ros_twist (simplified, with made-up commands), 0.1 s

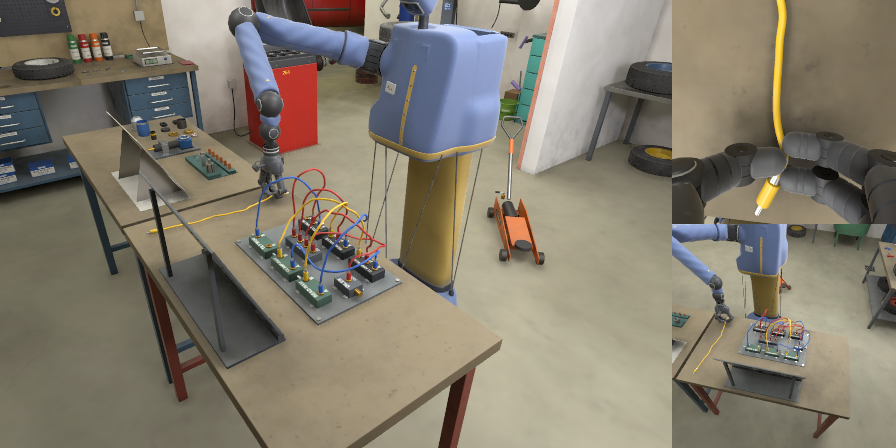R 680 -113 10, 1 1 -100, 7 -100 -1, 0, tips 0 -10 158, 15 8 159, -15 8 158. Base. Camera 1444 1295 830, -52 -69 -51, -80 60 1

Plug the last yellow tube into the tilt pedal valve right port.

twist: {linear: {x: 0.000, y: -0.001, z: 0.098}, angular: {x: 0.00, y: 0.00, z: 0.00}}
gripper: {position: 0.000}
thumb: {thumb_x: 0.000, thumb_y: 0.000, thumb_z: 0.000}
index: {index_x: 0.000, index_y: 0.000, index_z: 0.000}
middle: {middle_x: 0.000, middle_y: 0.000, middle_z: 0.000}
cmd_vel: {linear: {x: 0.000, y: 0.000}, angular: {z: 0.00}}
